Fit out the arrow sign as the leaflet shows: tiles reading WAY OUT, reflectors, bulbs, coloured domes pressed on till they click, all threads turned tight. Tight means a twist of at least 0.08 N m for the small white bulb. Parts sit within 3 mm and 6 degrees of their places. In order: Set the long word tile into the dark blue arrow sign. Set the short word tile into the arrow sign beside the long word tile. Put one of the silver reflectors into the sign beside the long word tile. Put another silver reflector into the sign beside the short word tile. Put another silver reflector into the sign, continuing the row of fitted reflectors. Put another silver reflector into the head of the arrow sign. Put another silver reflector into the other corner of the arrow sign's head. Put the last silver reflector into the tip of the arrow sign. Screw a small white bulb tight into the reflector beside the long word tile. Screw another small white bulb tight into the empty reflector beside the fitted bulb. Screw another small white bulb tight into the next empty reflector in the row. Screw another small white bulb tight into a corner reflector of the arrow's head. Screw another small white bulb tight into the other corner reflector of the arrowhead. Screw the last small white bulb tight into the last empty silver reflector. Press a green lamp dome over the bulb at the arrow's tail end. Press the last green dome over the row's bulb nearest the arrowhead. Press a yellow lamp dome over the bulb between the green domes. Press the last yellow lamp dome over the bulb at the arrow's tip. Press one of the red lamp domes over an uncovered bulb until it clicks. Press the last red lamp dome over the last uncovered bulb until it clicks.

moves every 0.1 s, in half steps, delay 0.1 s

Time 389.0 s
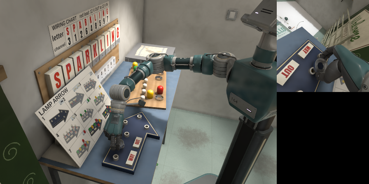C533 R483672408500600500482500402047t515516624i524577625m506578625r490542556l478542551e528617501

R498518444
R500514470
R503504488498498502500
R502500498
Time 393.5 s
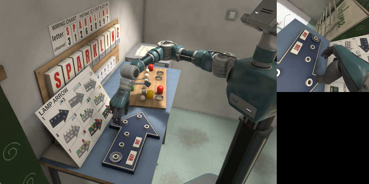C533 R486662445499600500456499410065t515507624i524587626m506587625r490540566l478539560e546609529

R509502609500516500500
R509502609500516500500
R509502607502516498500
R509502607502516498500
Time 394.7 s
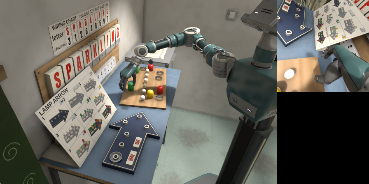C533 R492662515500600500428500431065t515507624i524587626m506587625r490540566l478539560e585596551

R507502607502516500500
R509500607502516500500
R509502607500516500500
R509504603500516498500
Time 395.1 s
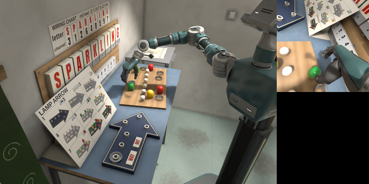C533 R494662539499600500420499439065t515507624i524587626m506587625r490540566l478539560e591595552

R506512589502516498500
R503520570502514500500
R501516538
hold
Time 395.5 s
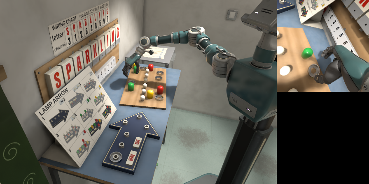C533 R496664558500600500414499449065t515507624i524587626m506587625r490540566l478539560e591596552

hold
hold
R501534492500502498500
R499566488
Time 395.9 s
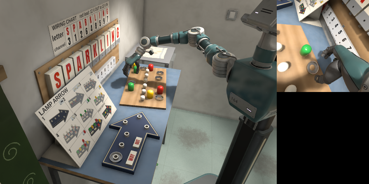C533 R496665560499600500414499449065t515507624i524587626m506587625r490540566l478539560e591596552

R497572488
R501558492t500503500i500498500m500497500
R502538494t500509500i500492500m500492500
R500520496t500512500i500489500m500488500
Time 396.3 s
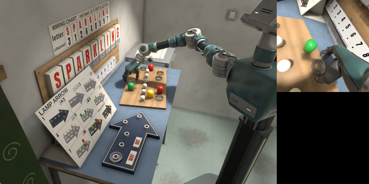C533 R495678559500600499413500450064t515508624i524586626m506586625r490540566l478539560e587599552

R500508496t500511500i500488500m500488500
Rt500503500i500499500m500499500
Rt501511498i499498499m500498498r500500497l501500498
Rt502520497i499494499m500494498
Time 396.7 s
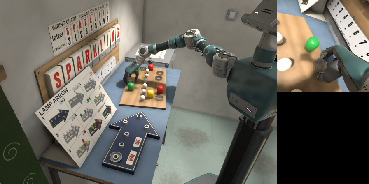C533 R495681559500600500413500450050t515514625i524578626m506578626r490540566l478539560e586599552

Ri499492499m500492498r500500497l501500497
Rt501520497i499488499m500488498r500500497
Ri499488498r500500497l501500497
Rt501520496r500500497
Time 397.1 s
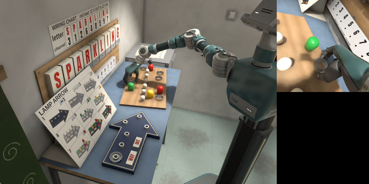C533 R495681559500600500413500450047t515516624i524578626m506578625r490540562l479539556e587599552

R502496494r500500497l500500498
R502490494i499490499r500501497l500500498
R500470494
R499450488m500490497r500501498l500501498
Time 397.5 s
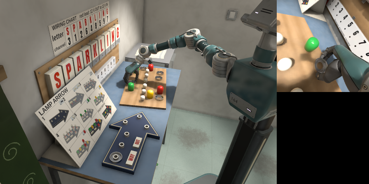C533 R496679559500600500413500450047t515516624i524578625m506578625r490540558l479539553e587599552

R500434464
R500430436500502500500
R496450408r499501499l500501499
R493476389500502500500e494496500
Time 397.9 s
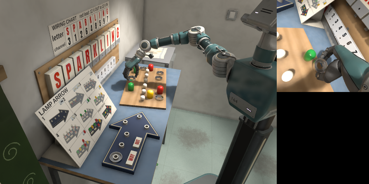C533 R495666551500600500413500451047t515516624i524578626m506578625r490541557l479540552e592595552

R492494379e486496497
R494498377498502500500r500502499l500501500
R496502377
R494500379498502500500
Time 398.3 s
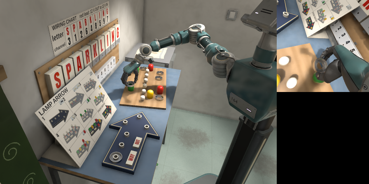C533 R494664526500600500412500452047t515516624i524578626m507578625r490543556l478542551e591592552

R494500377
R494500377498502500500
R494500377
R496500377500502498500
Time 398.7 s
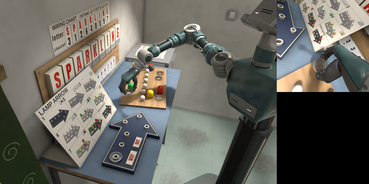C533 R492664502500600500412499453047t515516624i524578626m507578625r490543555l478542551e583592550

R496500377500502498500
R496502377500502500500
R494502377500502500500
R496500377500502500500
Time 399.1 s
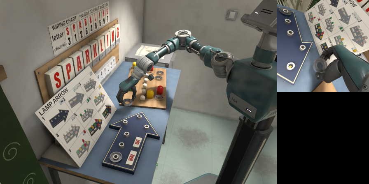C533 R491664477500600500411500454047t515516624i524578626m507578625r490543555l478542551e570599546

R496500379500502500500
R496500379500502500500e425544445
R494500379e426538437
R496500379500502500500e429536429
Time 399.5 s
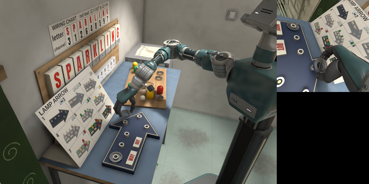C533 R490664452500600500410500455047t515516624i524578626m507578625r490543555l478542551e553610536

R498502380e435536426
R496504381
R497518390500502500500
R497534402
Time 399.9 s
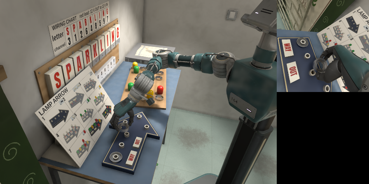C533 R488665427500600500410500456047t515516624i524578626m507578625r490543555l478542551e537618517

R499548432500502502500
R500552464
R503534490
R502512496500500500500
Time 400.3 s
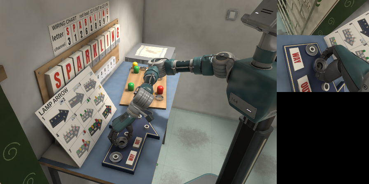C533 R488674415500600500409500457047t515516624i524578626m507578625r490543555l478542551e532626504

hold
hold
R500504500
R498506502
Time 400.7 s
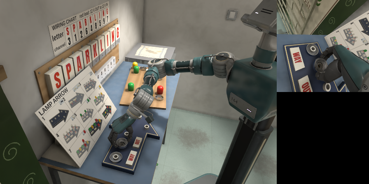C533 R488675415500600500409500458047t515516624i524578626m507578625r490543555l478542551e532626504

R498510502
R500512500
R502510498
hold
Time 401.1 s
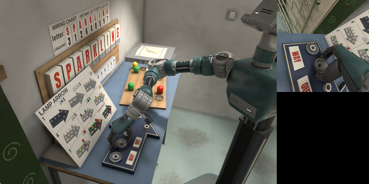C533 R487677416500600500409500458047t515516624i524578626m507578625r490543555l478542551e532627504

hold
R502506498
R502512498t501516498i499492499m499492499
R502514498t500505500i500497500m500497500
R502510498t500499500i500501500m500501500
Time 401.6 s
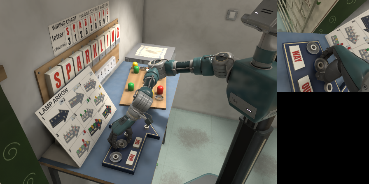C533 R487678416500600500409500457047t515516624i524578626m506578625r490543555l478542551e532628504

Rt500499500
Rt500499500i500502500m500502500
Rt500498500i500503500m500502500
R502498498t500495500i500506500m500505500r500499501l500499501
R502482498t500495500m500505500r500499502l500500503
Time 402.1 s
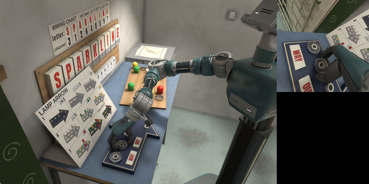C533 R487679416500600500409500457054t515512625i524581626m506581626r490543555l478542551e532628504

R502460502r500498506l500499504e499474514
R507438515500494500500r500499504l501498506
R514426531500490500500t500498500i500502500m500502500r500499506
R524440562500490500500r500499505l501500502
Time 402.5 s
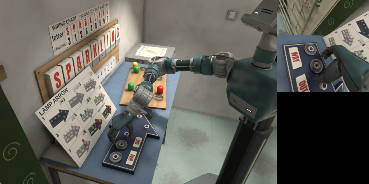C533 R488670418500600500411500455062t515508625i524586626m506585625r490541561l478540557e532624506

R532460588500490500500r500499503l500500502
R539484605500490500500r500500502
R539496609500490500500
R541502609500488500500r500500501l501499501
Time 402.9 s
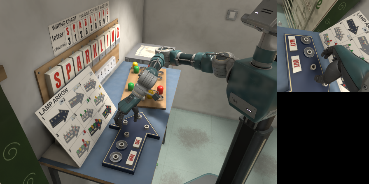C533 R495662437499600499414499449065t515507625i524587626m506587625r490540565l478540559e541616523

R539500609500488500500
R539502609502490500500
R539504607502490498500
R539504607500490498500
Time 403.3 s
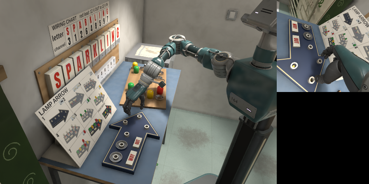C533 R503662460499600500418499442065t515507625i524587626m506587625r490540566l479539560e561605541

R537502609500490500500e612434540
R537502609500490500500e610440529
R537502609500490500500e601448517
R539504609502490498500e594460510
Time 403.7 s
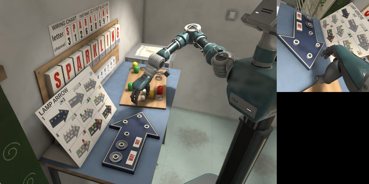C533 R511662483499600499423499436065t515507625i524587626m506587625r490540566l479539560e584591550

R537502607502490500500e590480508
R537504607500488500500e582502505
R537504607500488498500e576520505
R537502607502488498500e570534505
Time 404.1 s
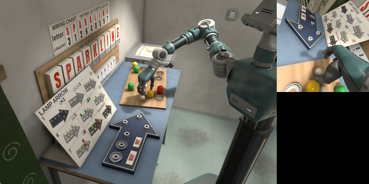C533 R519662507499600499428499431065t515507625i524587626m506587625r490540566l479539560e604585552

R537500605502488500500e558534502
R537502605502488500500
R537502607502488498500
R537502607502490498500
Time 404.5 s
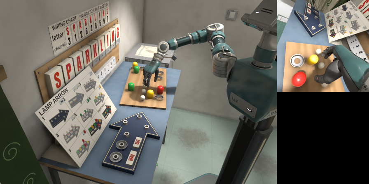C533 R528662530499600500434499425065t515507625i524587626m506587625r490540566l479539560e618590552

R537502607502490498500
R537502607502490500500
R537502607500488500500
R537502607500488498500
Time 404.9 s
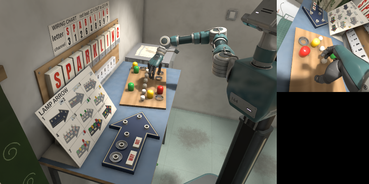C533 R536662553499600500440499420065t515507625i524587626m506587625r490540566l479539560e623595552

R535504605502490498500
R530512590502490498500
R525520572502490498500
R513514539
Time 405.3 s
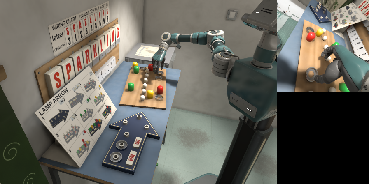C533 R543664575500600499446499416065t515507625i524587626m506587625r490540566l479539560e620599552

hold
hold
R498500494502500500500
R500508496
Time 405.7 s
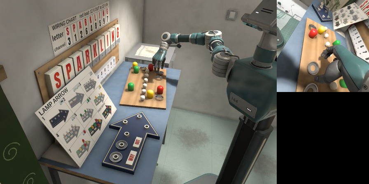C533 R545665578500600500448500415065t515507625i524587626m506587625r490540566l479539560e618600553

R500536496
R498562494
R498568494
R500556496t500502500i500498500m500497500
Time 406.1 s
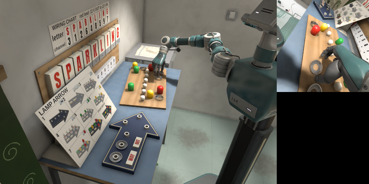C533 R545674578500600500448500415065t515507625i524587626m506587625r490540566l479539560e617603553

R500538494t500507500i500492500m500492500
R498520494t500511500i500489500m500488500
R500508494t500510500i500489500m500488500
Rt501500500i500495500m500498500
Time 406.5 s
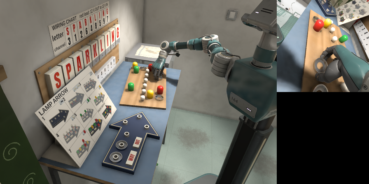C533 R544681578500600500448500415050t515513625i524578626m506578626r490540566l479539560e615607553

Rt501502500i499499500m500498499
Rt501511498i499496499m500495498r500500498l500501498
Rt501520497i499492498m500491497r500500497l501500497
R500502496t501521496i499491498m500491497r500500497l501500497
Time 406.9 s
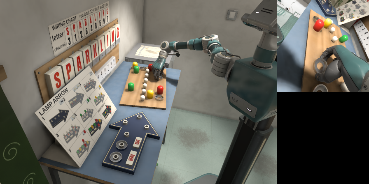C533 R545681578500600500448500415048t515513624i524576625m506576625r490540565l479539559e615607553

Rt502522496i499490498m500489497r500500497l501500497
Rr500500497
R500496494r500500497l500500498
R500488494t501521497r500500497l500500498
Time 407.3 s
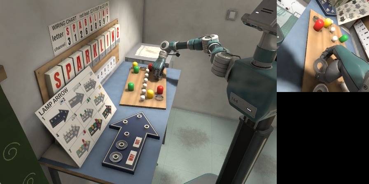C533 R545681578500600500448500415047t515514624i524576625m507576625r490540561l479539555e615607553

R500470494
R499452490500502500500r500501497l500501498
R490436467500506500500e506472500
R482430441500510500500
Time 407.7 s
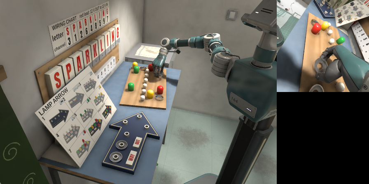C533 R544674577500600500447500415047t515514624i524576625m507576625r490540558l479540553e617604553

R472448414500510500500m499489498r499501499l500501499
R465474397498510500500
R461492389498510500500
R461498387498510500500r500502499l500501499
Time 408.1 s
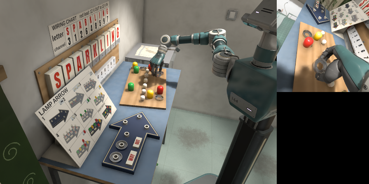C533 R538664559500600500441500420047t515514624i524576625m506576625r490541557l478541552e623597552

R461500387500510500500
R461502387500510500500
R461500387498510500500e466478504
R461500387498510502500e454480505
